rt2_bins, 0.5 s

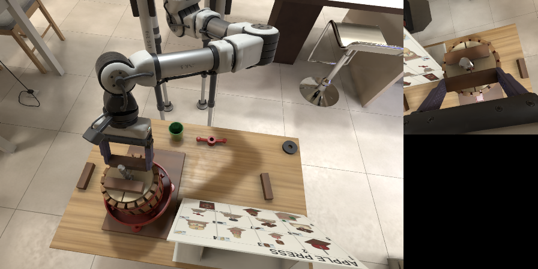R 772 -173 1006, 41 -10 -91, -24 -97 0, 93. Base. Camera 995 -36 1504, -49 9 -86, 11 99 4

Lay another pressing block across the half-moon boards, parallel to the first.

0 131 127 114 128 128 126 63 128 128 128
